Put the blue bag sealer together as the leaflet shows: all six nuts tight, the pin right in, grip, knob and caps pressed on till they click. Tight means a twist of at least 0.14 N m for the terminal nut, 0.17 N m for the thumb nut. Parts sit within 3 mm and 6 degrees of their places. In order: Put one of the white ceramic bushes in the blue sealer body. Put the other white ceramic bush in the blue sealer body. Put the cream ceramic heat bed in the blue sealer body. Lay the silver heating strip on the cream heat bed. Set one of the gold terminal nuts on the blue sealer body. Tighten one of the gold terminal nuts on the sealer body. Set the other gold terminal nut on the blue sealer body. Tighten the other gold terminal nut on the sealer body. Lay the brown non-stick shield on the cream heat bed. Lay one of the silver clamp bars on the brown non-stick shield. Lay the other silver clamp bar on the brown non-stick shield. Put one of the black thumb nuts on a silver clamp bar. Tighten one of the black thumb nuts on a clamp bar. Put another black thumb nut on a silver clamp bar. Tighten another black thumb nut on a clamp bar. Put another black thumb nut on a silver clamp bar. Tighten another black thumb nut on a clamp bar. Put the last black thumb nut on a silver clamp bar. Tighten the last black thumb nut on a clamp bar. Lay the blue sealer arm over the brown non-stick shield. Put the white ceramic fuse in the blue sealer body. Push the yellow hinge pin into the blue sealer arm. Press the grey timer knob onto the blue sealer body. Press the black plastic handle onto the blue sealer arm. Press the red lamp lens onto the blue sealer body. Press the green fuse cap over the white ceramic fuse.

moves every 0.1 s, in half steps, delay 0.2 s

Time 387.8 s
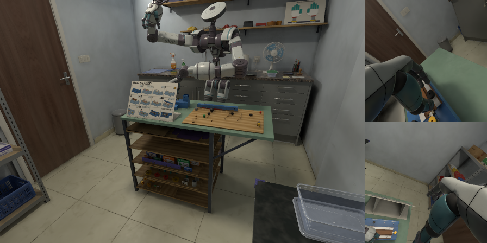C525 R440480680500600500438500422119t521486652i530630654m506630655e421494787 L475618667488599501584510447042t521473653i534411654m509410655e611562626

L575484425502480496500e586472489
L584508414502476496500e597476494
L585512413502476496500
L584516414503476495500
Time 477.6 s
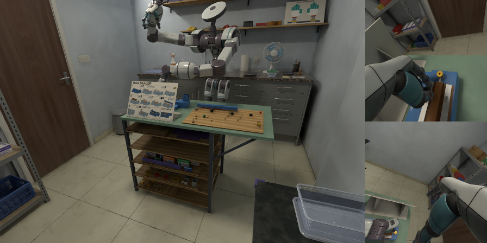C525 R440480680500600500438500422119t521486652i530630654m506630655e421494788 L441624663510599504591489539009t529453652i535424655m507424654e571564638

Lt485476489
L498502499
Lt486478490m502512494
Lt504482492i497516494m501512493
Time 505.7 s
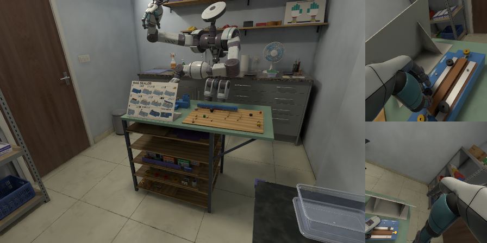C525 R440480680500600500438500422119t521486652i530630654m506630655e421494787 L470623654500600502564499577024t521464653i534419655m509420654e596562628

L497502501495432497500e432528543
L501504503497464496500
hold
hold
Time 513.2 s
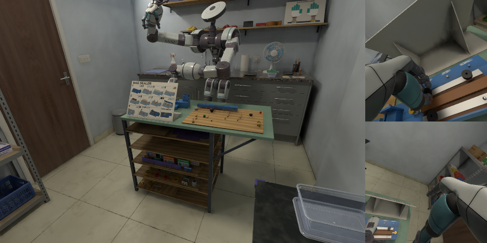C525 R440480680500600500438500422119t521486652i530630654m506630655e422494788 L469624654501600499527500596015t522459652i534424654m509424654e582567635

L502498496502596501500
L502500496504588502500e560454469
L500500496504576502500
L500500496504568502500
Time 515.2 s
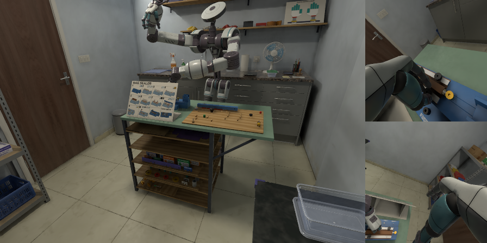C525 R440480680500600500438500422119t521486652i530630654m506630655e421494787 L470623653500600500567500426015t521460653i533424654m509424654e593547623

L500498500500456500500t500500499i500500499m500500499
L500498500499448502500i500499499m500499499
L501498503499444502500t501501500i500498500
L500498500499442502500t501501500i500498500m500498500e523484494
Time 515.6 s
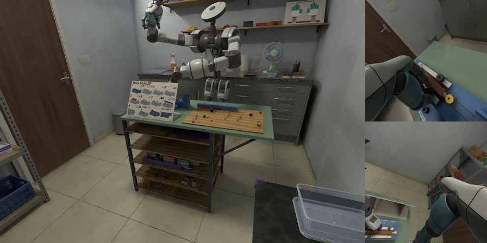C525 R440480680500600500438500422119t521486652i530630654m506630655e421494787 L470623654501600500580499439016t521461653i534424654m509423654e596544622

L498498499499442502500t500502500i500498500
L500500500497440501500t500502500m500498500
L501500503497438501500i500498501m500498501
L499500502499434502500t500502501
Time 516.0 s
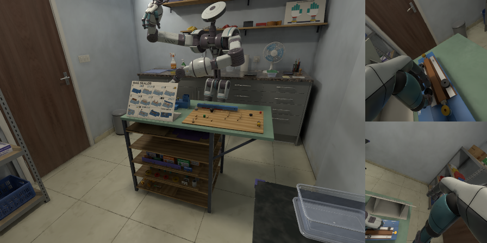C525 R440480680500600500438500422119t521486652i530630654m506630655e422494788 L469623653501600500597499477020t521462653i534422654m509422654e601541620

L498498499499426502500
L499500502497416501500e475554519
L498500504496404500500
L498502504496394500500e429554536
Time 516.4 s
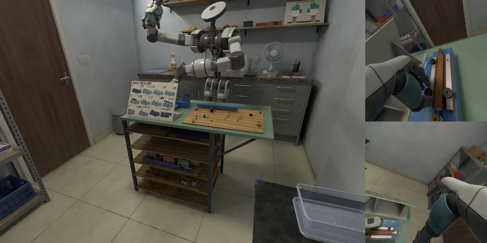C525 R440480680500600500438500422119t521486652i530630654m506630655e421494788 L470623653501600501596499526024t521464653i534420655m509420655e602549622

L497500505496390500500
L497500505496392498500e403550553
L498506504497404496500
L497504501495422496500
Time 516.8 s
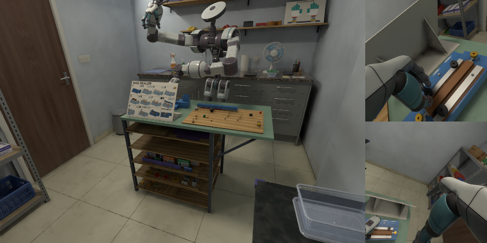C525 R440480680500600500438500422119t521486652i530630654m506630655e422493788 L470623654499600502553499585024t521465654i534420655m509420655e590560629

L499502502495456496500
L499500502
hold
L502500501498500499500
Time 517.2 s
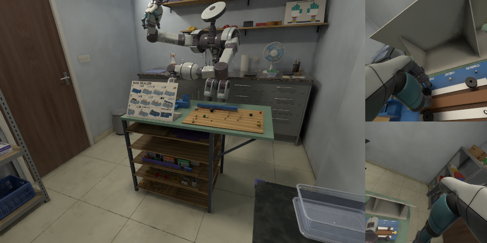C525 R440480680500600500438500422119t521486652i530630654m506630655e421494787 L469624654500600501501499600024t521465654i534420655m509420655e576569638

hold
Lt500497500i500503500m500502500
Lt500494500i500506500m500505500
Lt500494500i500506500m500505500
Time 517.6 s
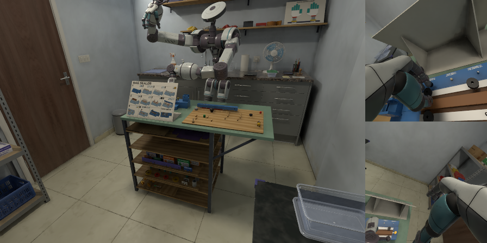C525 R440480680500600500438500422119t521486652i530630654m506630655e421494788 L469624654500600500500500600024t521465654i534420655m509420655e576569639

Lt500494500i500502500m500505500
Lt501496499i500503499m500502499
Lt501491497i499506498m500504498
Lt501486495i499508497m500506497
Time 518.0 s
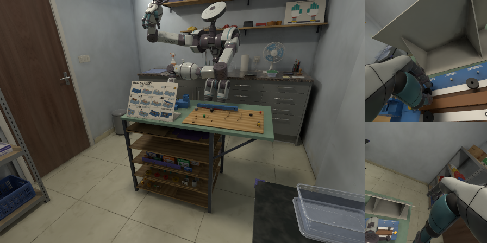C525 R440480680500600500438500422119t521486652i530630654m506630655e421494788 L469623654500600500500500600016t521461654i534424655m509424655e575569639

Lt501485495i498508497
L500500500500502500500i498509497m499507497e500492496
L500502500500514500500e511486487
L500502500500532500500
L503502499500552500500
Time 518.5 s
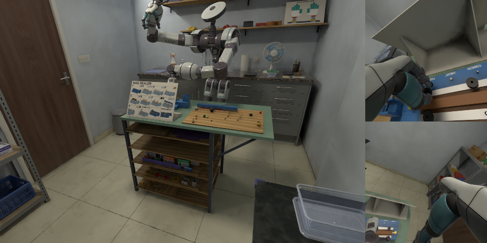C525 R440480680500600500438500422119t521486652i530630654m506630655e421494788 L469624654501600500501500600014t521459653i534425655m509425654e575568638

L503502499502570501500e564466460
L503500499503586499500
L502500496503596499500e583452454
L502502496504598502500
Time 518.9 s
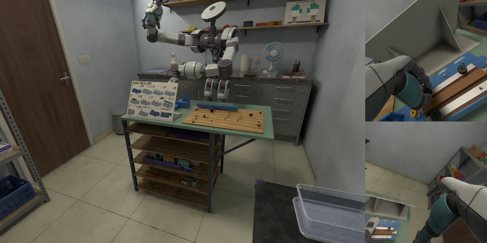C525 R440480680500600500438500422119t521486652i530630654m506630655e421494788 L470624654501600499542500591013t521459653i534425655m508425654e584563632

L502500496504592502500e568454466
L502500496504582502500
L499502497504572502500
L499502497504564502500e517458484
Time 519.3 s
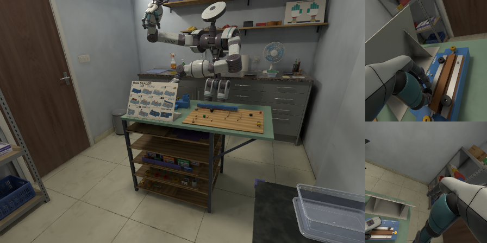C525 R440480680500600500438500422119t521486652i530630654m506630655e421494788 L470623654502600499590499543013t521459653i534425655m508425654e598553624

L501502498502558501500
L501502498503554499500
L499502497503552499500
L499502497503554499500
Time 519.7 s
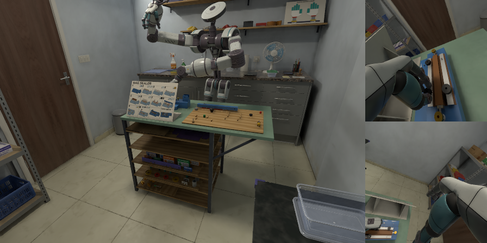C525 R440480680500600500438500422119t521486652i530630654m506630655e421494787 L470623654501600498600499498013t521459653i534425655m508425654e602544621

L500502500503554499500
L500502500503556499500
L500502500503558499500
L500502500503558499500
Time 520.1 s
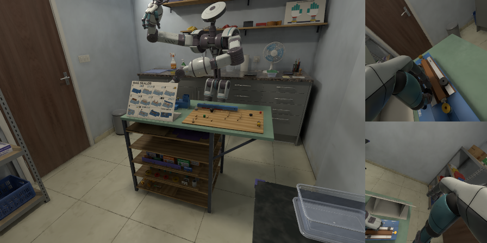C525 R440480680500600500438500422119t521486652i530630654m506630655e421494787 L470623654501600499591499459013t521459653i534425655m508425654e599539620

L500504500503554499500
L500504500501532498500
L500502500500512500500
Lm501504498
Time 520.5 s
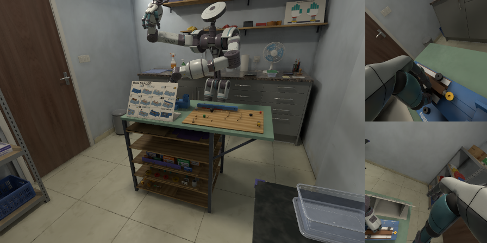C525 R440480680500600500438500422119t521486652i530630654m506630655e421494787 L470623653500600500568500427013t521459653i534425655m508426654e594545622

hold
L500502500501494498500t501490498i499506499m500503499
L501502503501478498500t500497500i500502500m499502500e512484495
L501500503500462500500t500501500i500499500m499500500e520466487
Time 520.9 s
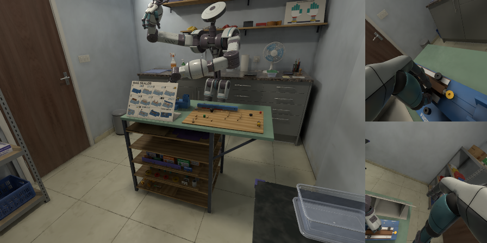C525 R440480680500600500438500422119t521486652i530630654m506630655e421494787 L470623653500600500568500427013t521459653i534425655m509425654e593545623

L500498500500450500500e520452486
L500498500500446500500t501500499i500498499m500499499
L500496500499446502500t501500500i500498500e511448487
L500500500499448502500t501503500i500496500m500497500
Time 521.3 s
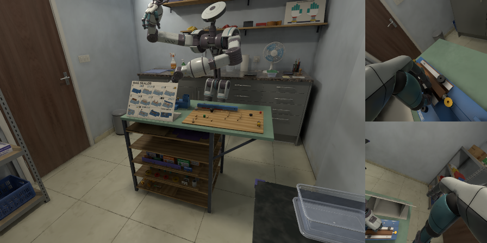C525 R440480680500600500438500422119t521486652i530630654m506630655e421494788 L470623654501600500586499449017t520461653i534424655m508424654e596539621

L500498500499448502500i500497500e504474495
L500498500499448502500m500498500
L500498500497444501500i500499500m501498500
L502502501498438499500t500501500
